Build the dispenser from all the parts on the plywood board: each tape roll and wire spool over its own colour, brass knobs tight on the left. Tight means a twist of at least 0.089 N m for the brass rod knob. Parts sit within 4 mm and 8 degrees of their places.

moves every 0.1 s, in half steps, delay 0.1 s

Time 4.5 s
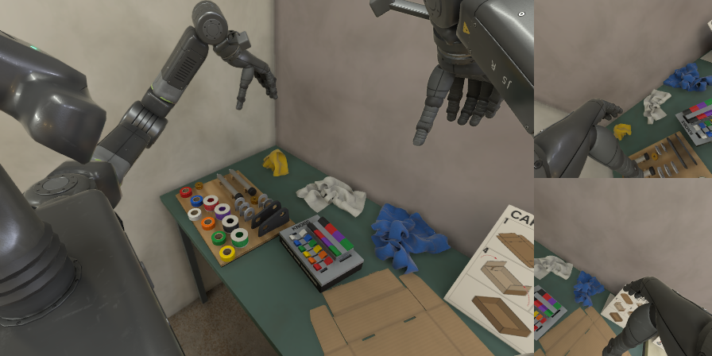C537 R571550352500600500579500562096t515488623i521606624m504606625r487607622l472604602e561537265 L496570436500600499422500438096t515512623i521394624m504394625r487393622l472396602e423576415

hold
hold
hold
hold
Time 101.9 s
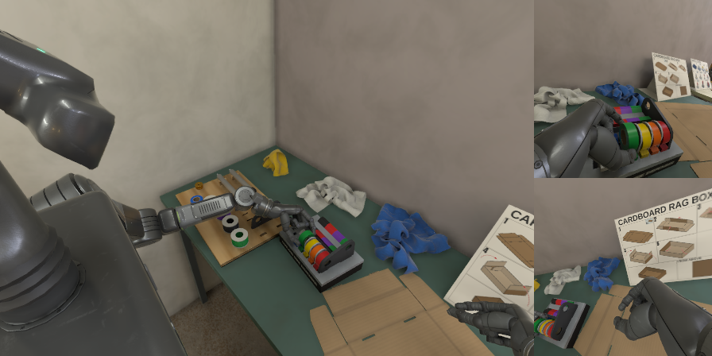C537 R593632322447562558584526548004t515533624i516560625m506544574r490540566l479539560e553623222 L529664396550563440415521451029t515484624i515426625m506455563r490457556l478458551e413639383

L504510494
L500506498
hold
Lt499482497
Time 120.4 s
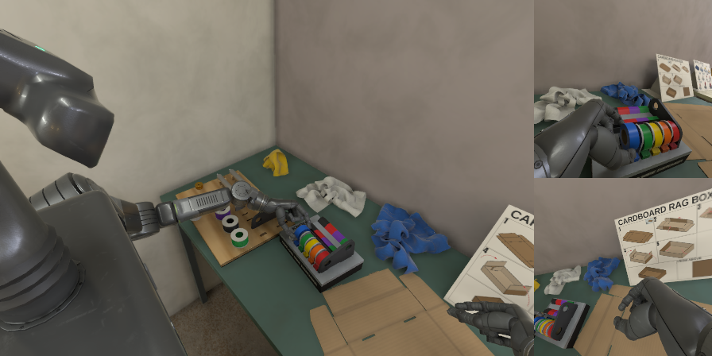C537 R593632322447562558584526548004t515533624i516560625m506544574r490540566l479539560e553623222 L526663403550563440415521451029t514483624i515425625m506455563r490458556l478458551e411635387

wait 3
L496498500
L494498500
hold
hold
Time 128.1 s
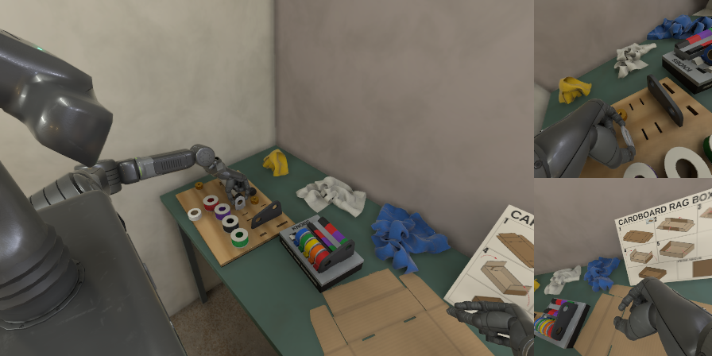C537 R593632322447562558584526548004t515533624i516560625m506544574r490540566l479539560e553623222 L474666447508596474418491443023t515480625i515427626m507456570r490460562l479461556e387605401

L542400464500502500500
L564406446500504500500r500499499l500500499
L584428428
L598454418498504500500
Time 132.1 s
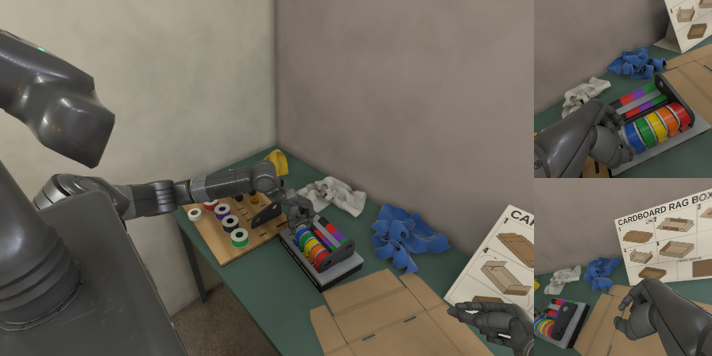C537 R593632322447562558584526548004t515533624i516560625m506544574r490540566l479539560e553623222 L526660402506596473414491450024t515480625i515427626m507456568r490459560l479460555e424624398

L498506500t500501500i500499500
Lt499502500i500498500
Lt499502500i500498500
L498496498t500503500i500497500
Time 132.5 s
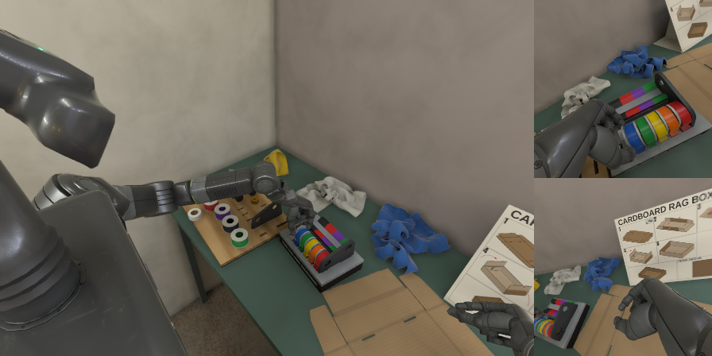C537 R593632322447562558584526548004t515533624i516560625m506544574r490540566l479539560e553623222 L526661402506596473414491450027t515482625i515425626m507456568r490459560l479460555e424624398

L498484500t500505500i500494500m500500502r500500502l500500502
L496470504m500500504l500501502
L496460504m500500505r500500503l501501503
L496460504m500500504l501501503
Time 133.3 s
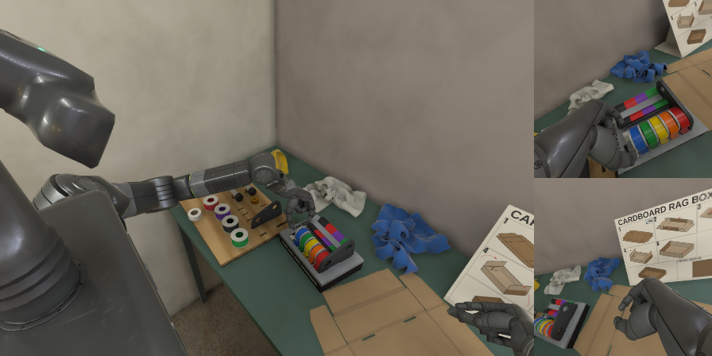C537 R593632322447562558584526548004t515533624i516560625m506544574r490540566l479539560e553623222 L526654403506596473414491450034t515487625i515419626m507457574r490459565l479461559e425622400

L498498500r500501501
hold
hold
hold
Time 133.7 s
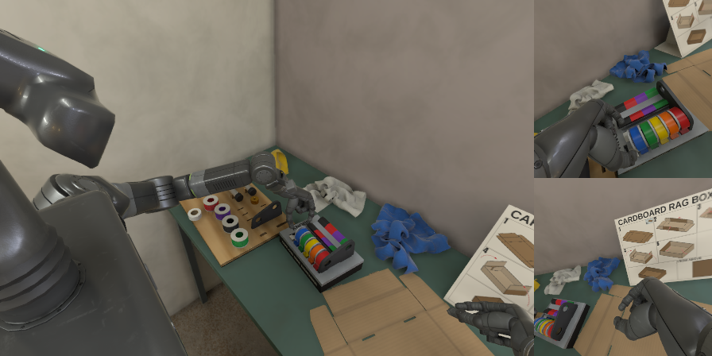C537 R593632322447562558584526548004t515533624i516560625m506544574r490540566l479539560e553623222 L526654403506596473414491450035t515487625i515419626m507457574r490460566l479461560e425622400

Le506518486
Le514540470
Le522554456
Le526554450
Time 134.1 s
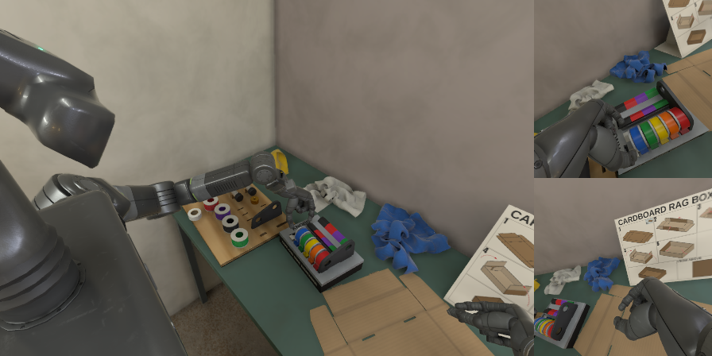C537 R593632322447562558584526548004t515533624i516560625m506544574r490540566l479539560e553623222 L526654403506596473414491450035t515487625i515419626m507457574r491460566l479461560e427628395

Le532552446
Le534548444
Le534540448
hold
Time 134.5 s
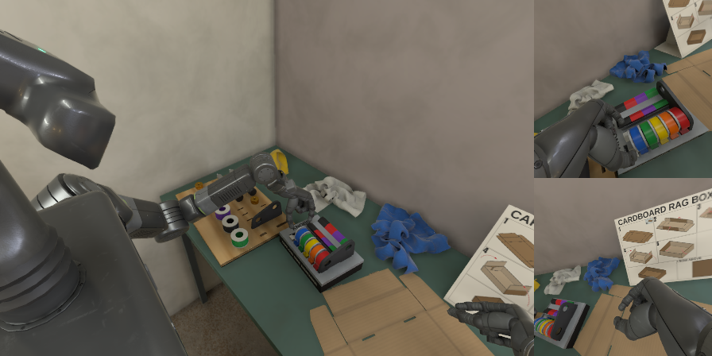C537 R593632322447562558584526548004t515533624i516560625m506544574r490540566l479539560e553623222 L526654403506596473414491450035t515487625i515419626m507457574r491460566l479461560e433637385

hold
hold
L478486506502500500500t500501500i500499500
L454476516504500502500t500502500i500498500
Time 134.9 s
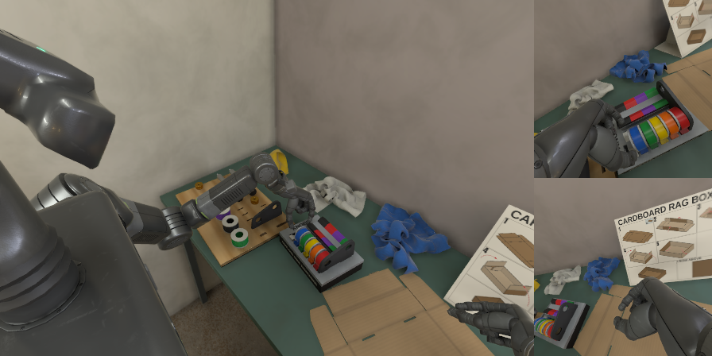C537 R594632322447562558584526548004t515533624i516560625m506544574r490540566l479539560e553623222 L525653403506596474414491450035t515487625i515419626m507457574r491460566l479461560e433638384

L420466526510502504500e444494516
L396466534514502506500
L378470540518502508500
L368476544522504510500
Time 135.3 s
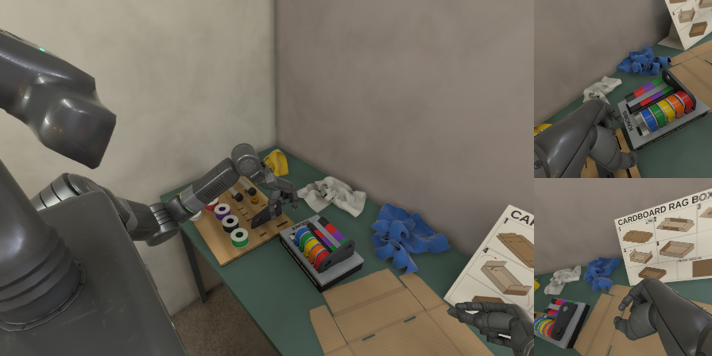C537 R593632322447562558584526548004t515533624i516560625m506544574r490540566l479539560e553623222 L506647410502598482414493450037t515489625i515417626m507457574r490460566l479461560e419636387

L368482544526504512500
L366488544530504514500
L366496542532504514500e378466484
L366504542532506516500e380468468
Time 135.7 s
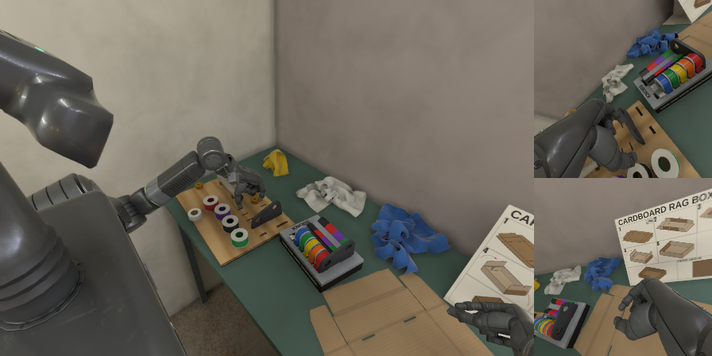C537 R593632322447562558584526548004t515533624i516560625m506544574r490540566l479539560e553623222 L480645420494600502413496451037t514489625i515417626m507457574r491460566l479461560e395630387

L368514540536506518500
L372524540540506518500
L378544536544506520500
L382560536548506522500
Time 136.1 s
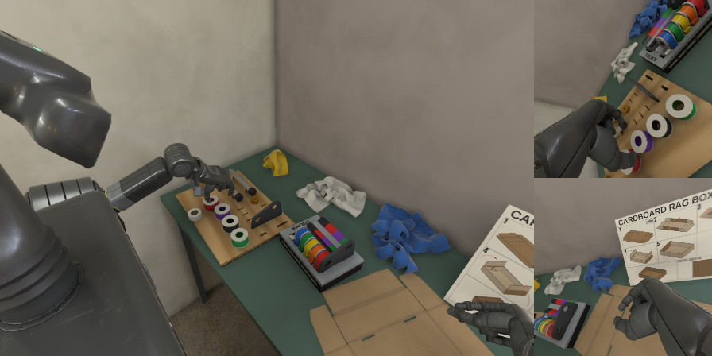C537 R593632322447562558584526548004t515533624i516560625m506544574r490540566l479539560e553623222 L454650429483594528411498454037t515489625i515417626m507457574r491460566l479461560e373625374

L394574530552506524500
L406582526552506524500
L432574516542506520500
L460556510528504514500
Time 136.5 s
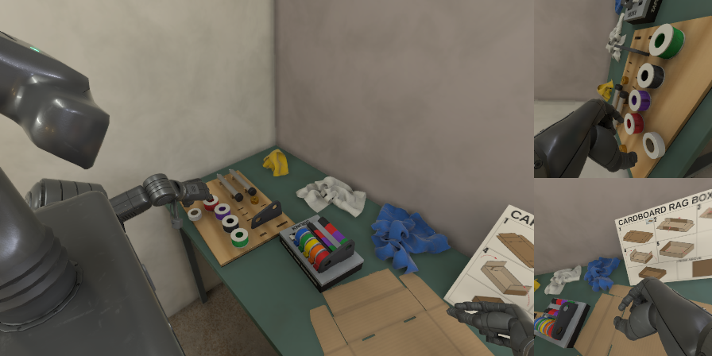C537 R593632322448562558584526548004t515533624i516560625m506544574r490540566l479539560e553623222 L435663435472577558410500457037t515489625i515417626m507457574r491460566l479461560e363628353

L480534506516502508500
L492520502510500504500
L498508500504500502500
hold
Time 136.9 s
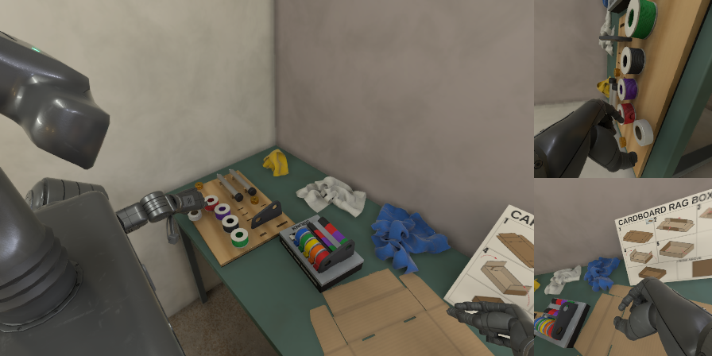C537 R593632322448562558584526548004t515533624i516560625m506544574r490540566l479539560e553623222 L432668436470571564409500458037t515489625i515417626m507457574r491460566l479461560e364630348

hold
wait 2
L502500502
L504500502
hold
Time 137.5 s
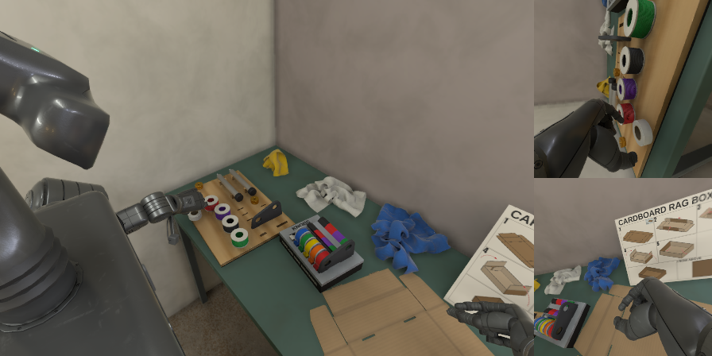C537 R593632322448562558584526548004t515533624i516560625m506544574r490540566l479539560e553623222 L433668436470571564409500458037t515489625i515417626m507457574r491460566l479461560e364630348

hold
hold
L500516500
L500530500
L500540500
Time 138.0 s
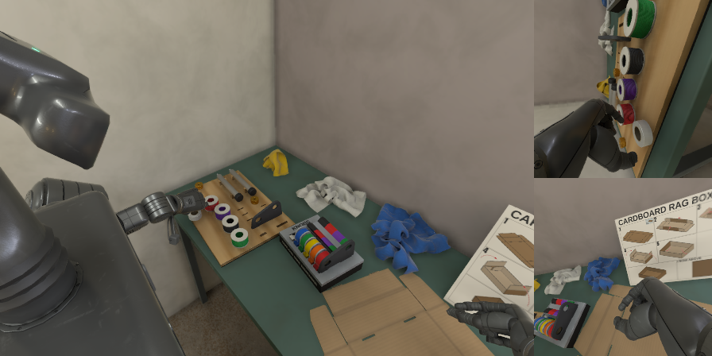C537 R593632322448562558584526548004t515533624i516560625m506544574r490540566l479539560e553623222 L433670436470571564409500458037t515489625i515417626m507457574r491460566l479461560e365631347

L502536500500500498500
L502524500
L500510500
hold
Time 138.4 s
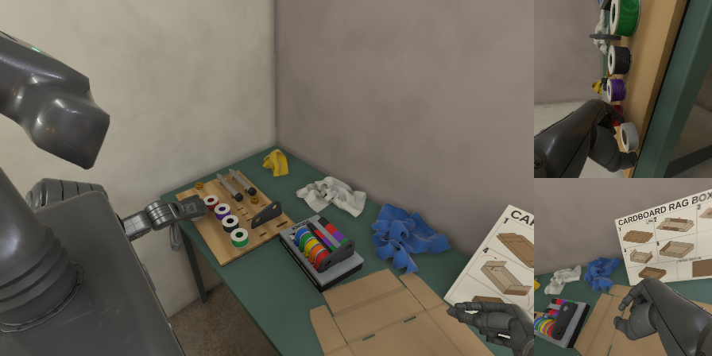C537 R593632322448562558584526548004t515533624i516560625m506544574r490540566l479539560e553623222 L433676436471571564409501458037t515489625i515417626m507457574r490460566l479461560e367633346

L500500500
hold
Lt500495500i500504500
hold
hold
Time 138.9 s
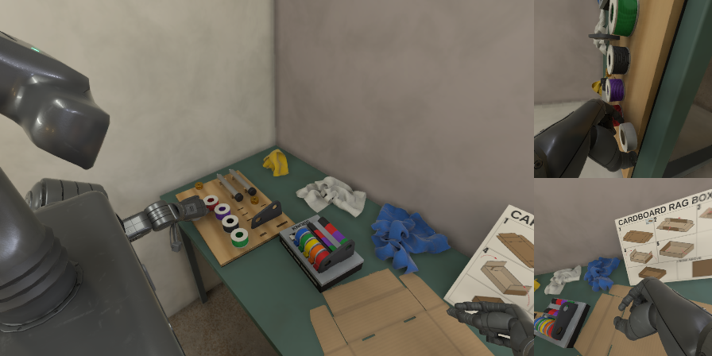C537 R593632322448562558584526548004t515533624i516560625m506544574r490540566l479539560e553623222 L433676436471571564409501458033t515486625i515420626m507457574r491460566l479461560e367633346

Lt500496500i500506500
Lt500496500i500506500
Li500503500
Lt501494499i501506499m500500499r500500499l500500499
Lt501488498i501513498m500500497r500500497l500500498
Lt502482497i502518496l501500497
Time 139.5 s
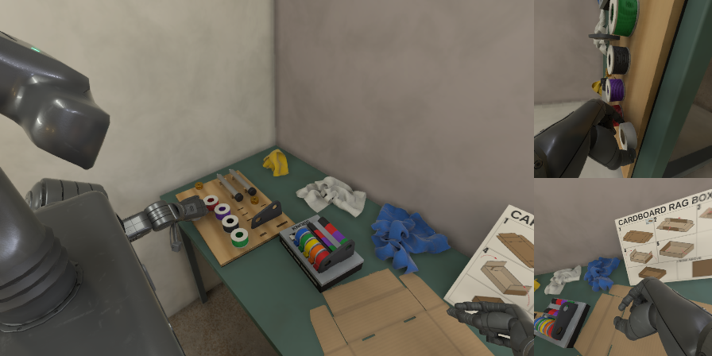C537 R593632322448562558584526548004t515533624i516560625m506544574r490540566l479539560e553623222 L433676436471571564409501458028t515483625i515424626m507457573r491460565l479461559e367633346

Lt501483497m500500497r500500497
L504486500498500500500t501481496i502519496m500500497r500500497l501499497
L508464500494500498500m500500497
L528438496484502490500m500500497r499500497l500500498
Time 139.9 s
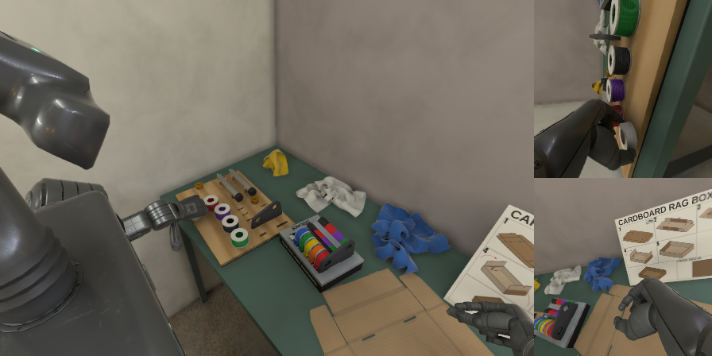C537 R593632322448562558584526548004t515533624i516560625m506544574r490540566l479539560e553623222 L433674436471572563409500458027t515483624i515425625m507457569r491460561l479460555e366632347

L556424486468502480500m500500497r499500497l500500498
L586420478456504470500
L608430472448504466500m500500497r500499498l500499498
L622448468446504464500
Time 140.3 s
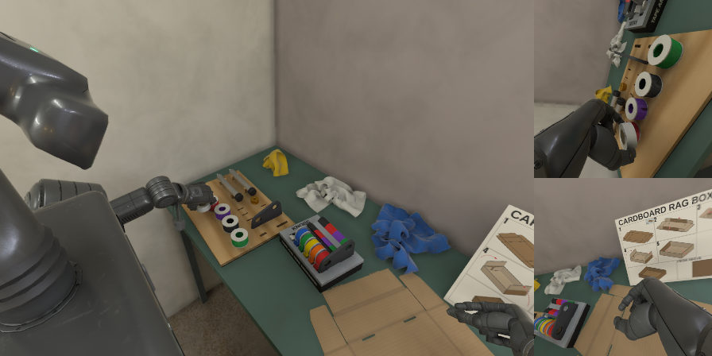C537 R593632322448562558584526548004t515533624i516560625m506544574r490540566l479539560e553623222 L448660431486590542409505459027t515483624i515425625m507456566r490460558l479460553e366626363

L632464466446504466500
L636480464448504466500m500499498r500499499l500499499e584528564
L638488464450504466500
L638496462450504466500
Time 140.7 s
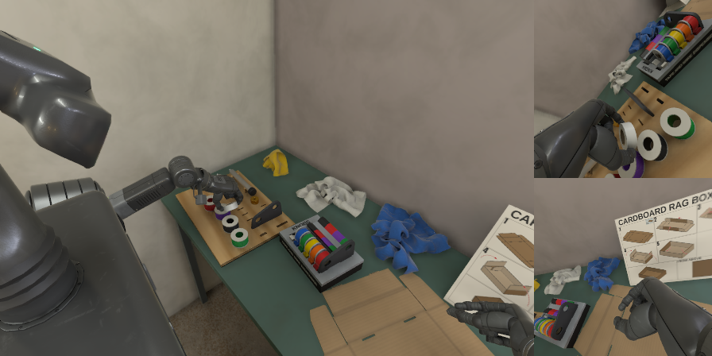C537 R593632322448562558584526548004t515533624i516560625m506544574r490540566l479539560e553623222 L475656423508599508410511458028t515483624i515425625m507456563r490459557l478459552e382630377

L640500462450504466500r500499499l500499499
L638506462448504464500
L636510464446502462500
L624514466446502462500e606546480
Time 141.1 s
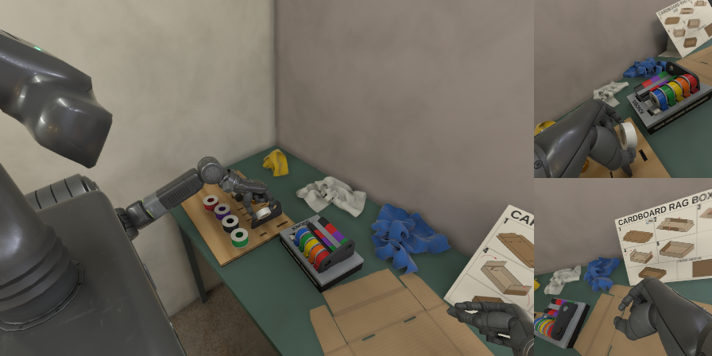C537 R593632322448562558584526548004t515533624i516560625m506544574r490540566l479539560e553623222 L503656415530591473412517456028t515483624i515425625m507455563r490458556l478458551e402638380

L608520470450502464500e598540474
L584526474458502470500e580530472
L556532480472502480500
L530528486484500488500
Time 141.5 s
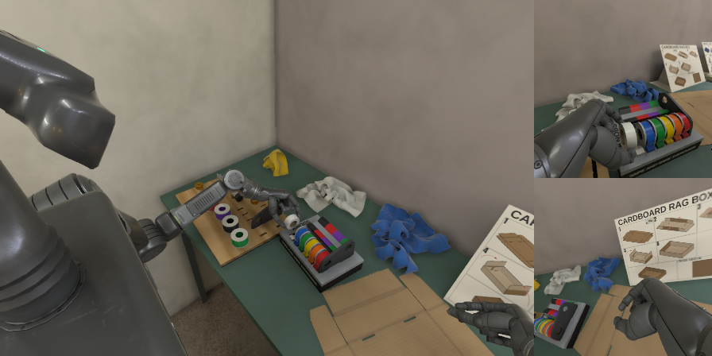C537 R593632322447562558584526548004t515533624i516560625m506544574r490540566l479539560e553623222 L521660409546572449415520452028t515483624i515425625m507455563r490458556l478458551e418644376

L514520490492500494500
L504508496
L500502498
hold
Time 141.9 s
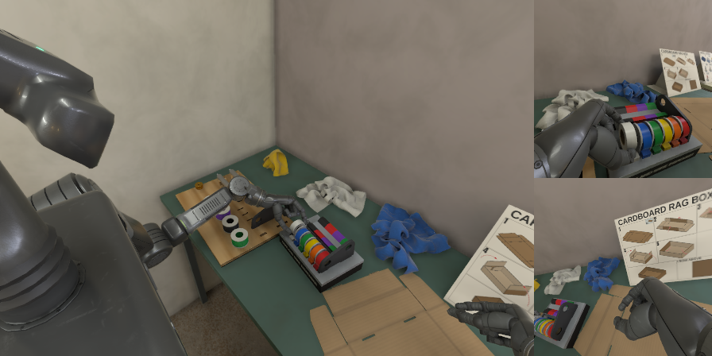C537 R593632322447562558584526548004t515533624i516560625m506544574r490540566l479539560e553623222 L523663408548569446415521451028t515483624i515425625m507455563r490458556l478458551e420645374

hold
hold
hold
L494496498
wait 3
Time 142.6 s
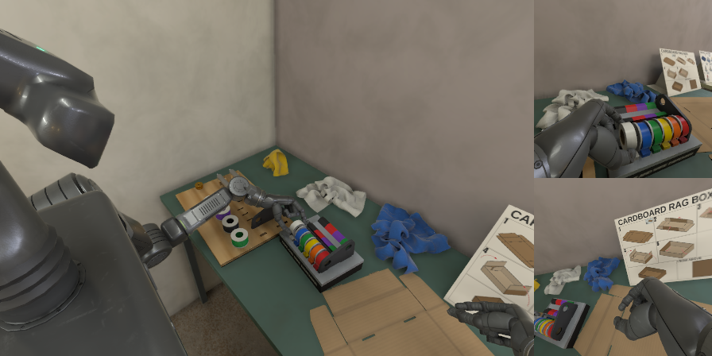C537 R593632322447562558584526548004t515533624i516560625m506544574r490540566l479539560e553623222 L523663407548569446415521451028t515483624i515425625m507455563r490458556l478458551e420645374

L500502494498500498500
L502506490
L502510490
L502508494
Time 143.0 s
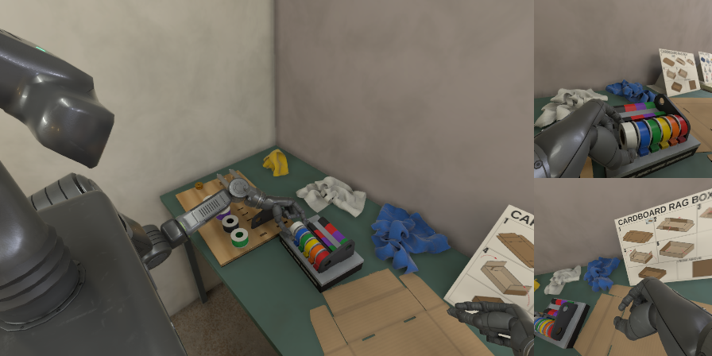C537 R593632322447562558584526548004t515533624i516560625m506544574r490540566l479539560e553623222 L523664406548569445415521451028t515483624i515425625m507455563r490458556l478458551e420646373

hold
hold
hold
L498498500500500498500t500491499i501510499
L496498500500500496500t500501500i500501500
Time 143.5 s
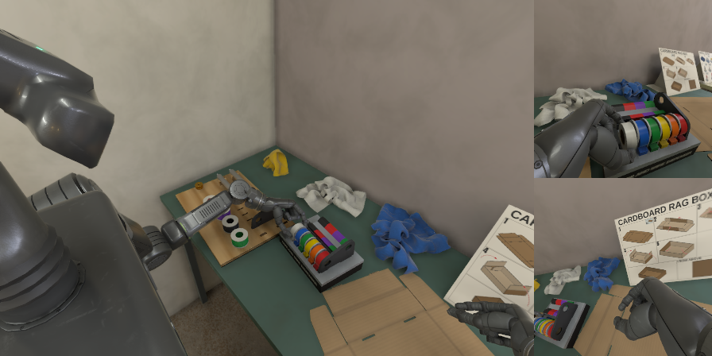C537 R593632322447562558584526548004t515533624i516560625m506544574r490540566l479539560e553623222 L523665406548568445415521451028t515483624i515425626m507455563r490458556l478458551e420646372

L496500498502498496500i500499500
Lt500501500i500499500
L498498498502500498500t500502500i500498500
L496494502t500503500i500498500
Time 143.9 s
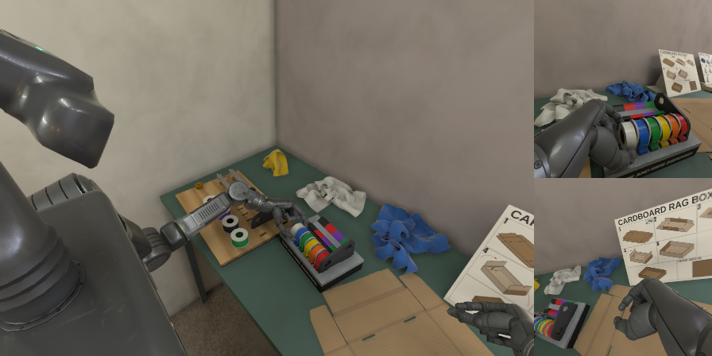C537 R593632322447562558584526548004t515533624i516560625m506544574r490540566l479539560e553623222 L523665406550568447416523451031t515485624i514422626m507455563r490458556l478458551e420647371

L490478510502500502500t500508500i500492500m500501504r500500503l501502502
L480462516508498506500t500508500i500491500m500500506r500501504l500501503
L470456514520494518500i501493500m500500507r500503505l501502506
L460464504532490530500m500500506r500501506l500501504
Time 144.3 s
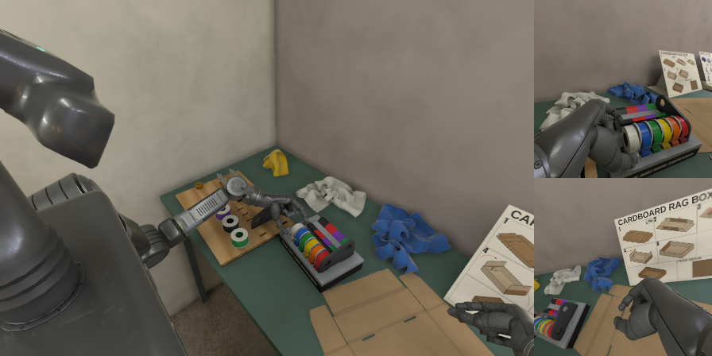C537 R593632322447562558584526548004t515533624i516560625m506544574r490540566l479539560e553623222 L520660408547574452416522451043t514493624i514413626m507456569r490459560l478459554e416645374

L454472494542488538500m500501505
L448480488546488542500r500499503l500500502e460486514
L442486486546488542500m500500502r500500502
L438490488546486542500
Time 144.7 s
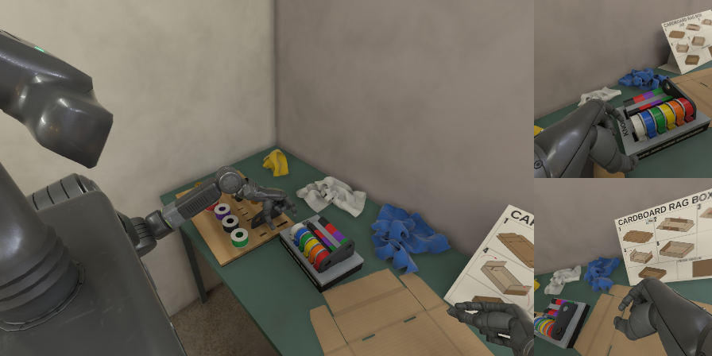C537 R593632322447562558584526548004t515533624i516560625m506544574r490540566l479539560e553623222 L510657408527594480415514449044t515494624i515412626m507457573r490459565l478460558e408642377

L434494490546486542500l500500501
L432498490546486544500
L432504488546488544500
L434512488548488544500l501501501
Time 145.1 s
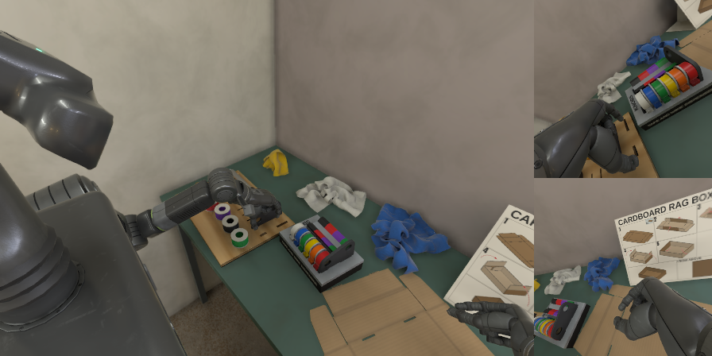C537 R593632322447562558584526548004t515533624i516560625m506544574r490540566l479539560e553623222 L496657407500599512417506444045t515494624i515412626m507456574r490460566l478460559e403640379

L440522490546488544500
L444528490546486544500
L450536492544486544500
L456540492542488540500
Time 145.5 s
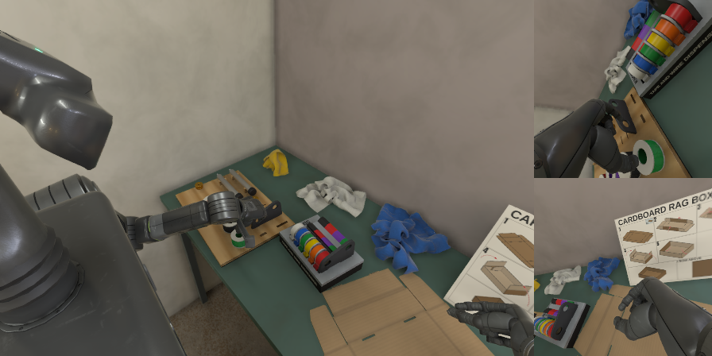C537 R593632322447562558584526548004t515533624i516560625m506544574r490540566l479539560e553623222 L483662406470587540421501438045t515494624i515412626m507456574r490460566l479461560e403640378

L466534494534492532500
L476524496524494522500
L486514498514496514500
L492508500508498508500
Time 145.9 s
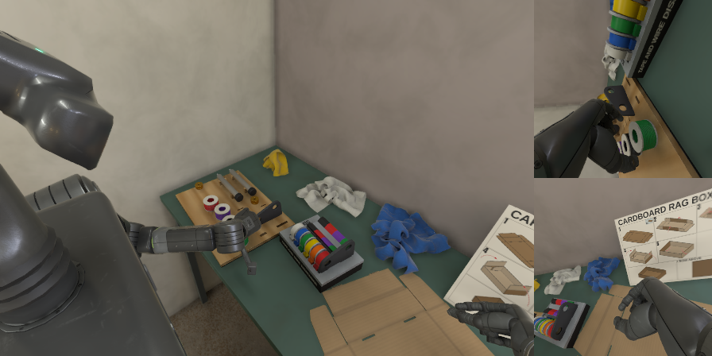C537 R593632322447562558584526548004t515533624i516560625m506544574r490540566l479539560e553623222 L477666405454572552424500434045t515494624i515412626m507456574r490460566l479461560e404642376

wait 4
L500500500
L500500502
hold
L500500502
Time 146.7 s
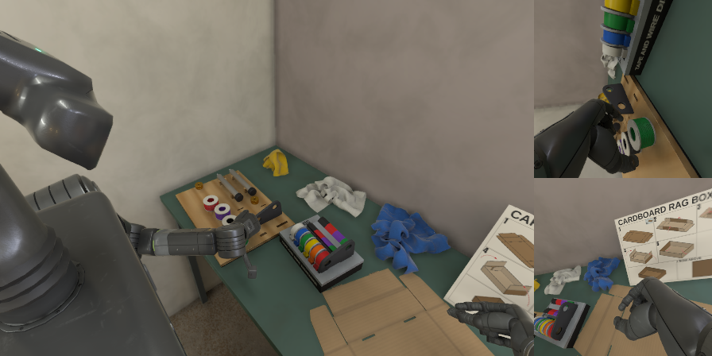C537 R593632322447562558584526548004t515533624i516560625m506544574r490540566l479539560e553623222 L477667406453570553425500434045t515494624i515412626m507456574r490460566l479461560e405642375

hold
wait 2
L498510500
L498522500
L498530498500500498500
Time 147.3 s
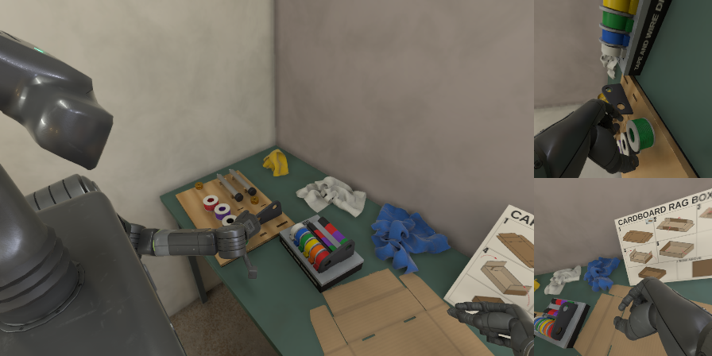C537 R593632322447562558584526548004t515533624i516560625m506544574r490540566l479539560e553623222 L477669406453570553425500434045t515494624i515412626m507456574r490460566l479461560e404643375

L498528498
L498518500
hold
L500500500
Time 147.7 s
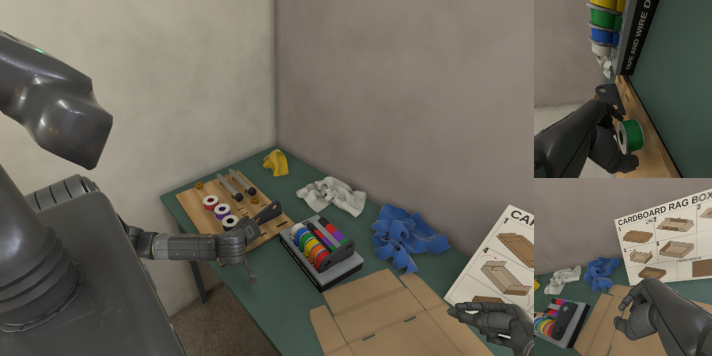C537 R593632322447562558584526548004t515533624i516560625m506544574r490540566l479539560e553623222 L477673405454571553425500434045t515494624i515412626m507456574r490460566l479461560e403643374

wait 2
Lt501496500i500503500
hold
Lt500496500i500503500
Lt500496500i500503500
Lt500496500i500503500
Lt500496500i500504500
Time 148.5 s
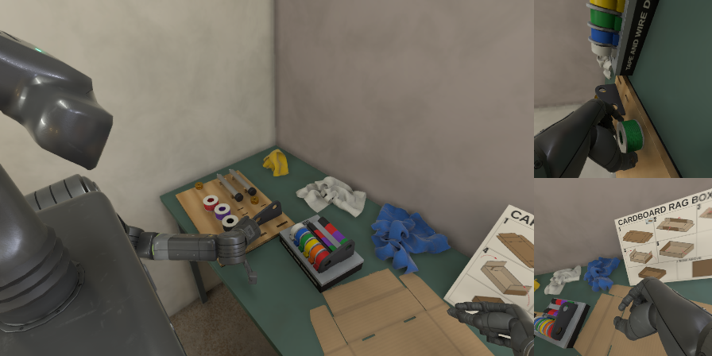C537 R593632322447562558584526548004t515533624i516560625m506544574r490540566l479539560e553623222 L477673405454571553425500434036t515488624i515418626m507456574r490460566l479461560e403643374

Lt500502500i500504500
Lt500501500i500500499
Lt500491499i500508499m500500499r500500499l500500499
Lt501481498i501516498m500500497r500500497l500500497
Lt502476496i502522496
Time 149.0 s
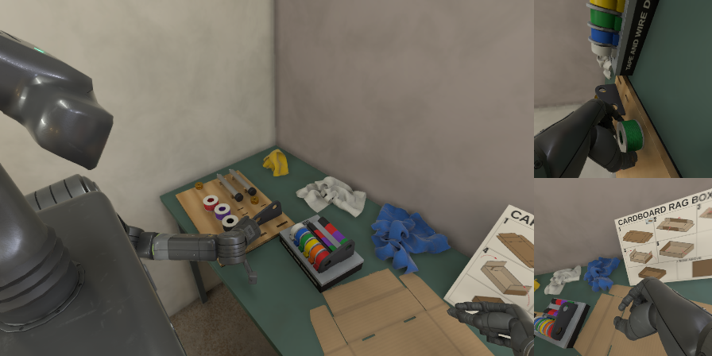C537 R593632322447562558584526548004t515533624i516560625m506544574r490540566l479539560e553623222 L477673405454571553425500434034t515487624i515420625m507456573r490460565l479461558e403643374

Lm500500497r500500497l501500497
L500486502t501476496i502524496m500500497r500500497l501499497
L502464502496500496500m500500497
L510440502486502488500m500500497r500500497l500500498
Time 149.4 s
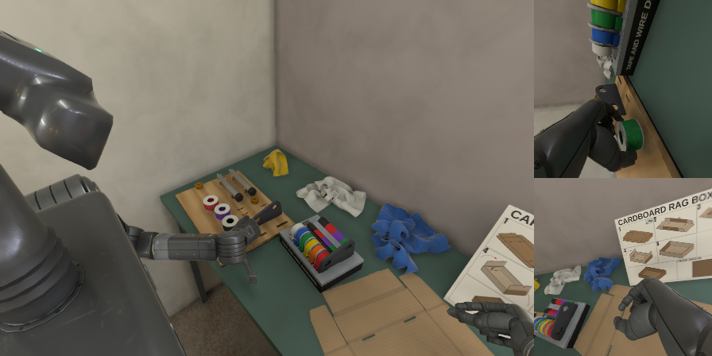C537 R593632322447562558584526548004t515533624i516560625m506544574r490540566l479539560e553623222 L478671406455572553424500434033t515486624i515420625m507456569r491460561l479460555e404643374

L518428500472504478500m500500497r499500497l500500498
L526420498460508468500e500484524
L530416498454510462500m500500497r500499498l500499498
L540422498452512460500
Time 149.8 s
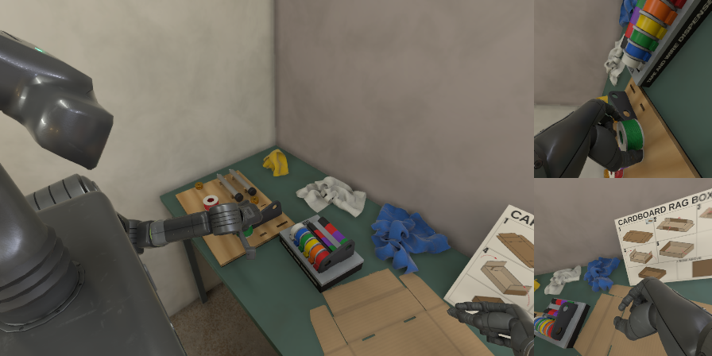C537 R593632322447562558584526548004t515533624i516560625m506544574r490540566l479539560e553623222 L483657405472589535422500438033t515486624i515420625m507456566r490460558l479460552e404640378

L552436496452510460500
L568448494452510460500m500499498r499499499l500499499
L578462492452510460500
L592472490452512458500
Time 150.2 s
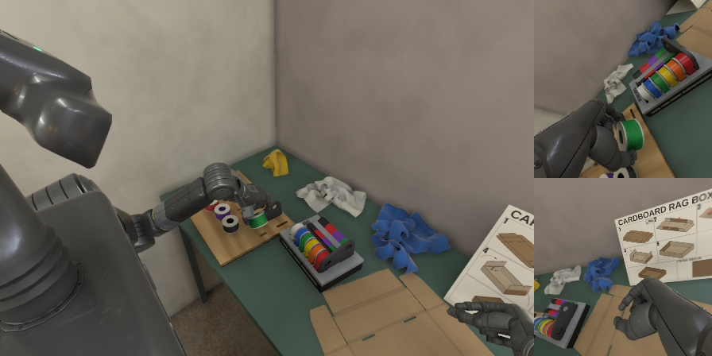C537 R593632322447562558584526548004t515533624i516560625m506544574r490540566l479539560e553623222 L496647403499600505418502443033t515486624i515420625m507455563r490459557l478459551e411641379

L602482488452510458500r500498499l500499500
L614490486452510460500
L620498484452510460500
L628506482452512460500
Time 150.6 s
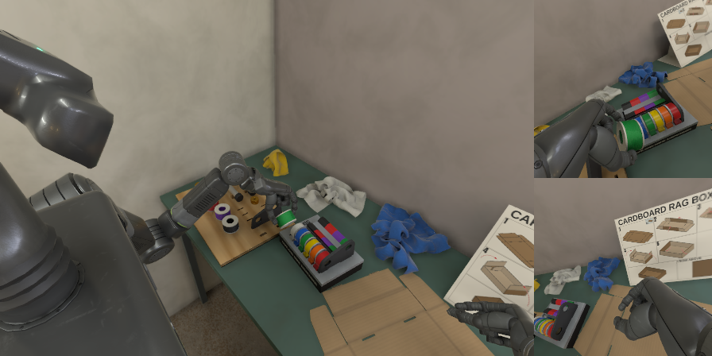C537 R593632322447562558584526548004t515533624i516560625m506544574r490540566l479539560e553623222 L519644399525593472415507448033t515486624i515420625m507455563r490457556l478458551e425644376

L632514480452510460500
L628528480460508466500
L618546480470506474500e566494484
L590556480484504484500e542492498
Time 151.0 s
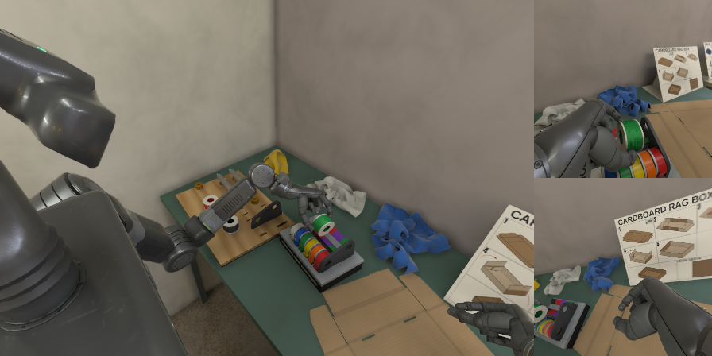C537 R594632322447562558584526548004t515533624i516560625m506544574r490540566l479539560e553623222 L545649394541573446414512451033t514486624i515420625m507455563r490457556l478458551e441644371

L554554484494500492500e516492506
L524540488e500496504
L508524494e498498502
L502512496500500500500e500502500
